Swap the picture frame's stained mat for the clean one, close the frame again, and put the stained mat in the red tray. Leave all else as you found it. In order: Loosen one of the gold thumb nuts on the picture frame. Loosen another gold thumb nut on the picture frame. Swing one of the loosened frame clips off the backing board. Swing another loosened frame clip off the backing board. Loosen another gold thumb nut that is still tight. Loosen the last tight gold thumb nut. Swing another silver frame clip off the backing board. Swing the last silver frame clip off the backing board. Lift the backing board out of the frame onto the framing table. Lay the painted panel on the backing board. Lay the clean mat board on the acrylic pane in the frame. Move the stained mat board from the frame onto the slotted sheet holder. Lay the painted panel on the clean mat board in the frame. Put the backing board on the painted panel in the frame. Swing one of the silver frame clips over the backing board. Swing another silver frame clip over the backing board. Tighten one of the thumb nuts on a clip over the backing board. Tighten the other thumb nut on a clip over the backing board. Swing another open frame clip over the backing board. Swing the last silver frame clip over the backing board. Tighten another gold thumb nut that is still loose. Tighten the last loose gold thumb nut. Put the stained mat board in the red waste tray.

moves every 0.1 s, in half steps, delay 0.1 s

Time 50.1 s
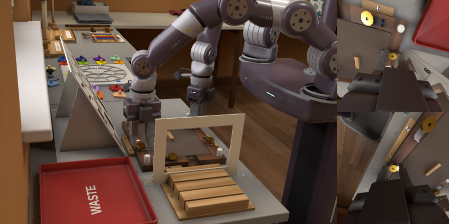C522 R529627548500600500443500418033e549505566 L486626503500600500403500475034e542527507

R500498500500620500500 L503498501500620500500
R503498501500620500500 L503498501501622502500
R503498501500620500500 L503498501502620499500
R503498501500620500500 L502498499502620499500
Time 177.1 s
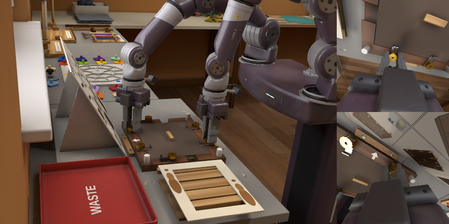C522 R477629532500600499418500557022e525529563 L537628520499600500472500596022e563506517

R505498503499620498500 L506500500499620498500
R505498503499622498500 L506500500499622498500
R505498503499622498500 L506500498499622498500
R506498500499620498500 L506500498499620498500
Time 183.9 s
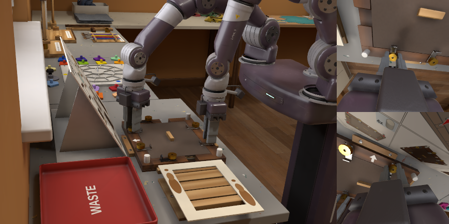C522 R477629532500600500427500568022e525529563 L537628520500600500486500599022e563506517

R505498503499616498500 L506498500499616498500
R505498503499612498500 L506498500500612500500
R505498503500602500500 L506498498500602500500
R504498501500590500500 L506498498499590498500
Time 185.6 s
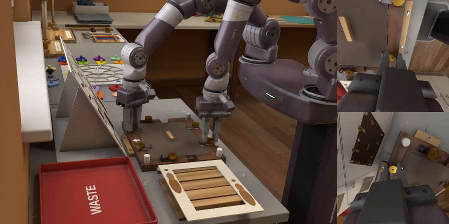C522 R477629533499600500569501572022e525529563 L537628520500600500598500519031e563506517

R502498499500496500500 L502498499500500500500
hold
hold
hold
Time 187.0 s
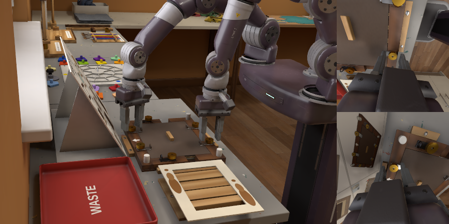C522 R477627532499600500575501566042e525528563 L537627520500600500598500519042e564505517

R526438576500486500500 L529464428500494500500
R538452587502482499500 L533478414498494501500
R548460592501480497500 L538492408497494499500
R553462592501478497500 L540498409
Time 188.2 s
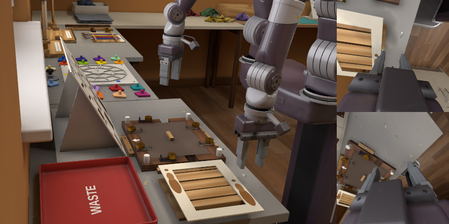C522 R506603582499600499542502591080e551493594 L558622468500600501596500528042e579500485

R514496517501496497500 L508506485
R506498506
hold
hold
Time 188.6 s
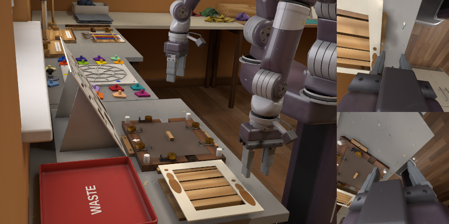C522 R510602586500600499538501592080e555491596 L560623464500600500596500529042e580501481

B503500500
B513500500
B527500500
B534500500
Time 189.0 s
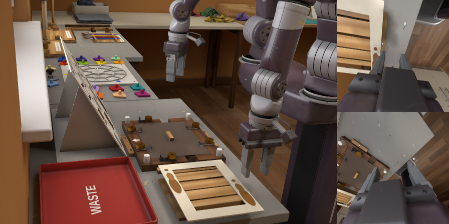C522 R509602586499600499538501592080e553491595 L559623464500600500596500529042e578501481

B529500500
B515500500
hold
hold
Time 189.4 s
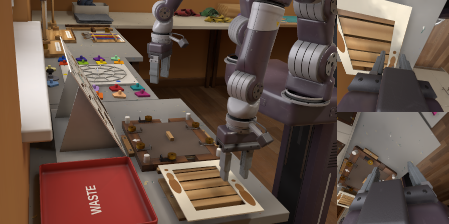C522 R495603582501600500538500592080e542491592 L545624459501600500596499529042e567501477

hold
hold
hold
L497500499
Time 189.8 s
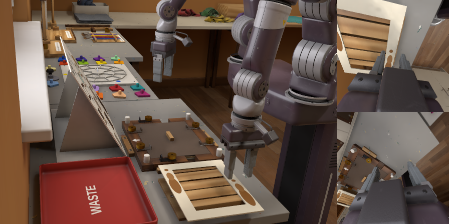C522 R498602583500600499538501592080e542491592 L548623460500600500596500529042e567501478

hold
hold
hold
hold
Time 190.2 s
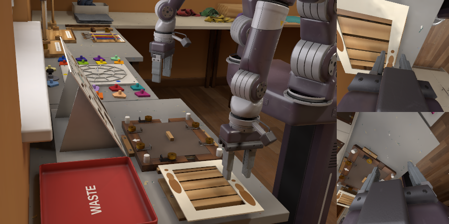C522 R498602583500600499538501592080e542491592 L547623460500600500596500529042e567501477

L502500499
L505502494
L505506494
L503508497
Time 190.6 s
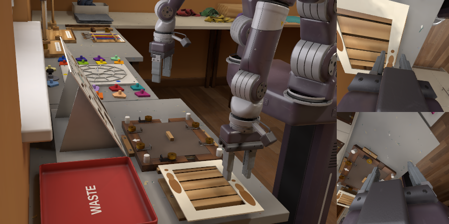C522 R498602582500600499538501592080e542491592 L548624459500600500596500529042e567502477

L503508501
L503510501
L501510502
L500508500
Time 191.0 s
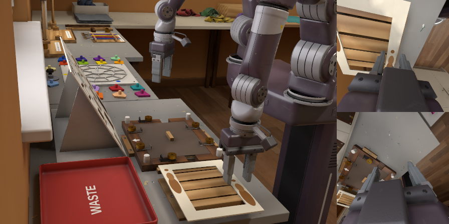C522 R498602582500600499538501592080e542491592 L548626459500600500596500529042e566503476

L500508500
L503506501
hold
L503500501
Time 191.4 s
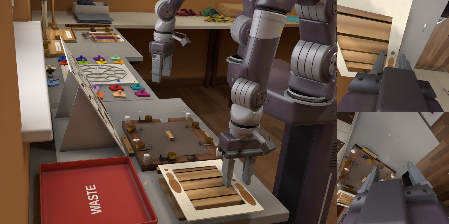C522 R498602582500600499538501592080e542491592 L548628459500600500596500529042e565505475

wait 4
L503502501
hold
hold
L503500501502500499497
hold
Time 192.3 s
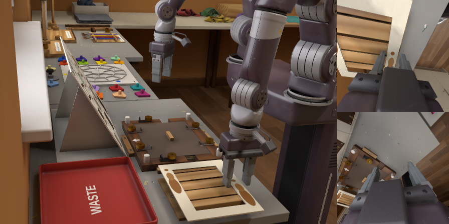C522 R498602583500600499538501592080e542491592 L548628459500600500596500529042e565505475

L503498501499500498497
hold
L500500500500500500497
hold
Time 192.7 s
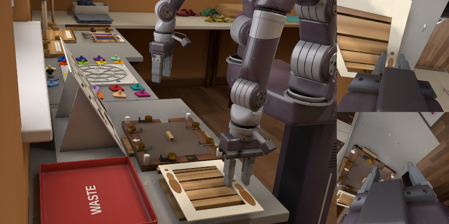C522 R498602582500600499538501592080e542491592 L548628459500600500596500529036e565505475

L500498500500500500497
hold
L503500501500500500497
L503500501
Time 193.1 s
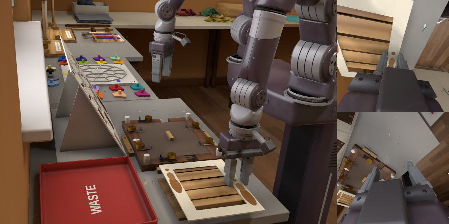C522 R498602582500600499538501592080e542491592 L548628459500600500596500529030e565505475

hold
L503498501
L503486501
L498474501
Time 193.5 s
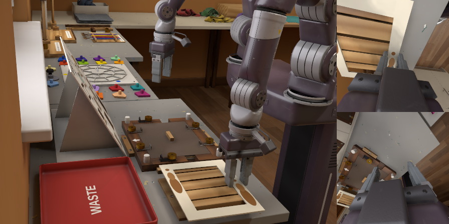C522 R498602582500600499538501592080e542491592 L548628459500600500596499529029e565505475

L479470498
L455470496
L426480492
L407490492
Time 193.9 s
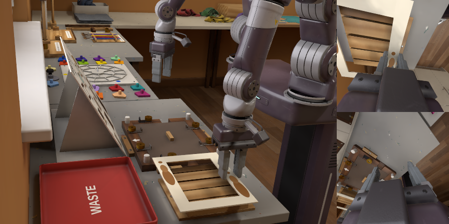C522 R498602583500600499538501592080e542491592 L541622458501600500596499529029e565502477

L398498490
L396498491
L396500491
L396500491
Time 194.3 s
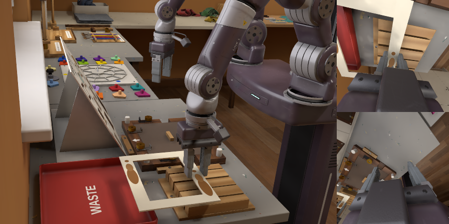C522 R498602582500600499538501592080e542491592 L519621456501600500596499529029e555507478

L396500491499498503500
L396502489
L396504489
L398508490
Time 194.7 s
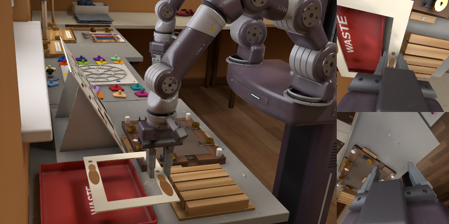C522 R498602583500600499538501592080e542491592 L497622454501600500595499530029e544516478

L412524493
L431542493
L461550496
L487550498
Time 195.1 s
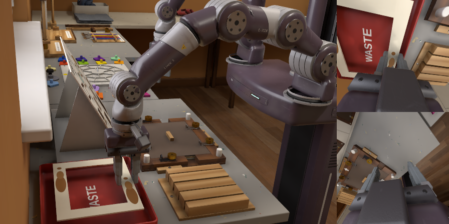C522 R498602583500600499538501592080e542491592 L480628452501600500595499530029e534532477

L500536500
L502520499
L500508500
L503502501501500502514
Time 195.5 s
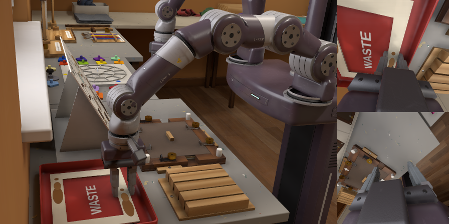C522 R498602583500600499538501592080e542491592 L479635452501600500595500530029e532538476

hold
L503498501500500500500
L500498500
hold
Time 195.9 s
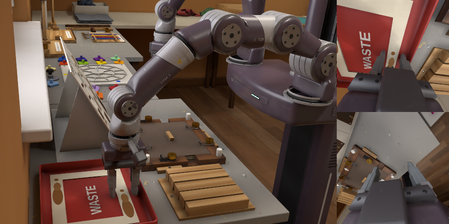C522 R498602583500600499538501592080e542491592 L479635452500600500596500530043e532539476

hold
hold
L503478501
L505452503
L514424506
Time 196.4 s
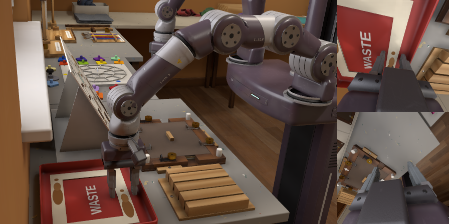C522 R498602582500600499538501592080e542491592 L479634452500600500596500530043e532538476

L530406509
L553404515
L572414521500500500537
L588430526
